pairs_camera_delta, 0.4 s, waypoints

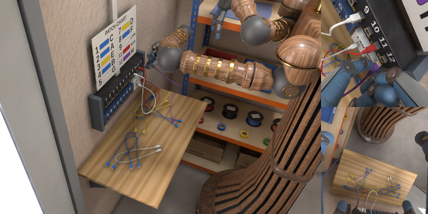R 349 -379 1456, 8 87 49, -71 40 -58, 195, tips 0 -110 179, 109 0 179, 0 109 179, -109 0 179. L -68 -242 1674, -67 50 54, -73 -53 -42, 0, tips 0 -21 145, 16 0 181, 0 24 105, -12 -2 181. Base. Camera 1254, 5 -75 -66

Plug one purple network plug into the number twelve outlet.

R: position x=+0 y=+0 z=+0 thumb thumb_x=+0 thumb_y=+0 thumb_z=+0 index index_x=+0 index_y=+0 index_z=+0 middle middle_x=+0 middle_y=+0 middle_z=+0 ring ring_x=+0 ring_y=+0 ring_z=+0 | L: position x=-6 y=+0 z=+0 rotation rx=+2.7 ry=+1.8 rz=-2.6 thumb thumb_x=+0 thumb_y=-5 thumb_z=-6 index index_x=-14 index_y=+0 index_z=-7 middle middle_x=+0 middle_y=+0 middle_z=+6 ring ring_x=+14 ring_y=+1 ring_z=-8 | base forward=+0 left=+0 turn_left=+0.0
